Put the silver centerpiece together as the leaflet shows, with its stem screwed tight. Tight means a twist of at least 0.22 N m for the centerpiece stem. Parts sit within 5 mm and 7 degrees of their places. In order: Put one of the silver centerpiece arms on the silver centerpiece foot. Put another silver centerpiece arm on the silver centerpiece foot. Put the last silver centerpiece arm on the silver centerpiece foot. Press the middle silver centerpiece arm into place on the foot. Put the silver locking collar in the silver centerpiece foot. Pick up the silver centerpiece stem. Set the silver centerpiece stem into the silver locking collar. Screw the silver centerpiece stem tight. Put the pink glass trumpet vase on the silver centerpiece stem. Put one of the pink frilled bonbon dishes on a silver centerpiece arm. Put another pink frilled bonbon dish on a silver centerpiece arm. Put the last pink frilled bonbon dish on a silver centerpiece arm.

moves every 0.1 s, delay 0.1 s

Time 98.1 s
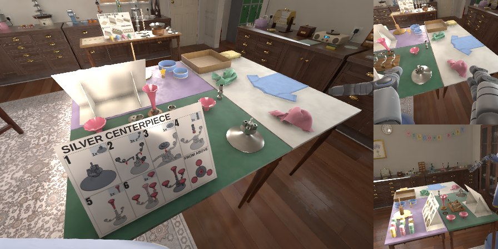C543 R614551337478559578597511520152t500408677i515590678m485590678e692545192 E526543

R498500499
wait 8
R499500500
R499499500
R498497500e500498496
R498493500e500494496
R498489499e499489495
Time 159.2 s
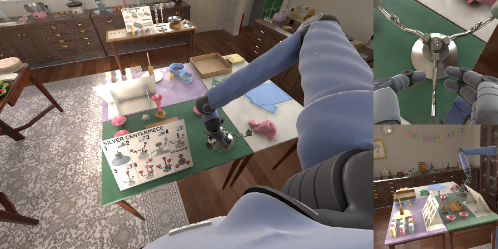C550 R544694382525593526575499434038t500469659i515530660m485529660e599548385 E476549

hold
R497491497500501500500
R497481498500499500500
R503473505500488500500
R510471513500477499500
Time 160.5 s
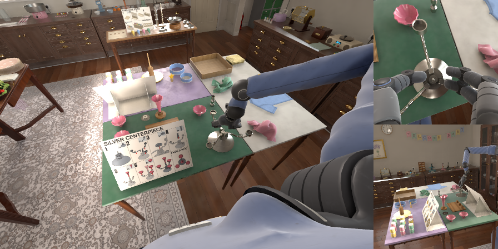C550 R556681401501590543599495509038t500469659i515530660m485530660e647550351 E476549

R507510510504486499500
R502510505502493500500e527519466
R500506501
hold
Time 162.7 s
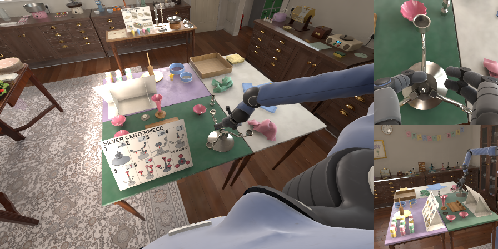C550 R557689404495588547597493523038t500469658i515530660m485530660e653558343 E476549

R499508499500499500500e510502488
R498507498
R500497498500500499500t500498503
hold
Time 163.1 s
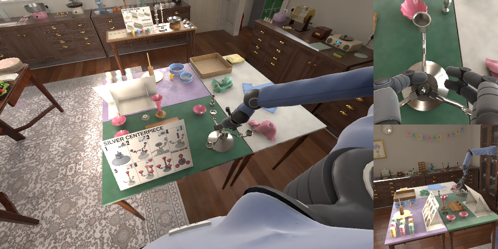C550 R558689404495588547597494523037t500470658i515530660m485530660e654557343 E476549

hold
hold
hold
hold
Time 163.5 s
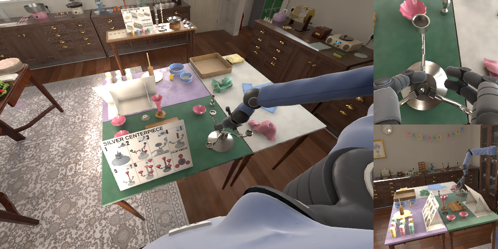C550 R558689404495588547597493523038t500469659i515530660m485530660e653557343 E476549

R498499498
hold
R499499497
R501499495
R501500495
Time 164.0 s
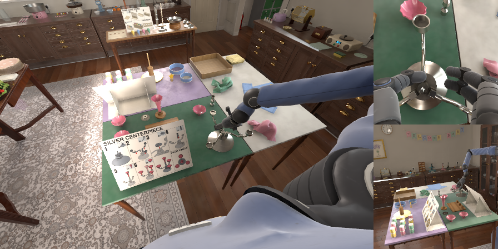C550 R558688404495588547597493523038t500469659i515530660m485530660e654557342 E476549

R499503497
R498505498
R498505499
R498507499
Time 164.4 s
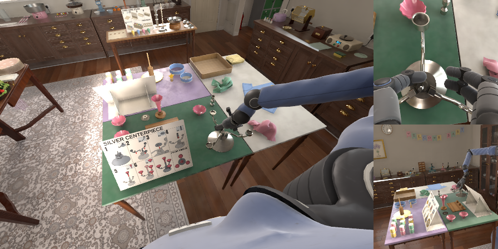C550 R558689404495588547597493523037t500470658i515530660m485530660e654558342 E476549

R499508498t500499501
R500509498t500498502
R500511499t500497503
Rt500497504
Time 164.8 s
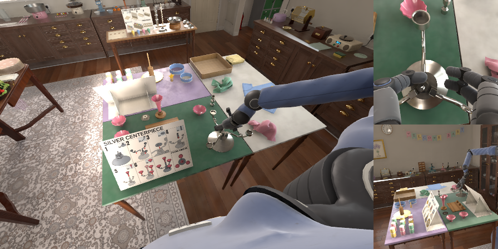C549 R558690404494588547597495523036t500471655i515530660m485530660e655558342 E476549

R501498499500500499500t500496506
Rt500495507
hold
hold
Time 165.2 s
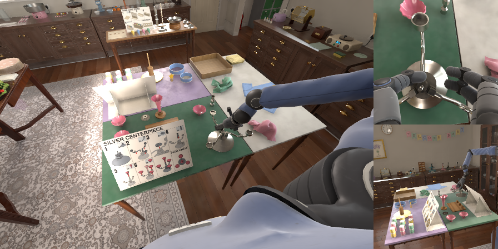C550 R558689404493588546597495523038t500469659i515530660m485530660e655558341 E476549

hold
hold
R499495498500500498500t500492502i500504500m500504500
R497485499
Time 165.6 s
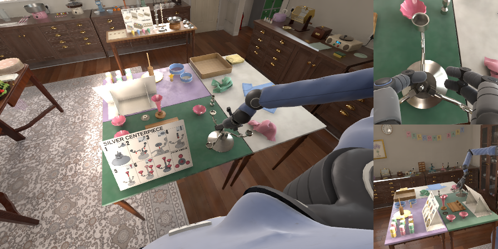C550 R558688403494588547597494523038t500469660i515530660m485530660e655558341 E476549

R486474505499502500500t500496499
R474470509497504501500t500501498
R460479515496505501500
R449492518495506501500e464492540
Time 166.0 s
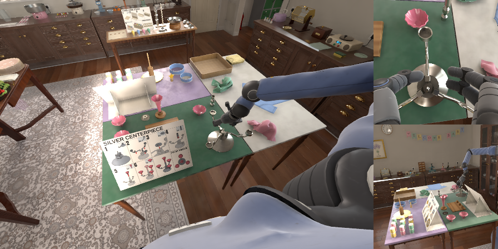C549 R551678407494589545598496520047t500463660i515534660m485533660e647555351 E476549

R443500519494507501500t500501499e456493543
R442503517493508502500e455496539
R441506513493508502500e455500535
R441505513494507502500e455504530
